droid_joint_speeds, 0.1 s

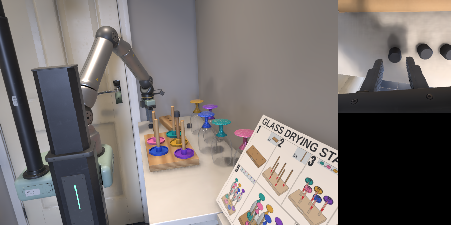R joints 36 34 -2 104 2 41 37, 447 -312 56, 1 0 -100, -97 -24 0, 36. Torso joints 481. Base. Camera -923 -211 489, 95 -15 -28, -18 -98 -8

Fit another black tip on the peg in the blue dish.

[0.00, 0.12, 0.00, 0.02, 0.01, -0.15, -0.01, 0.67, 0.000, 0.000, 0.000, 0.00]
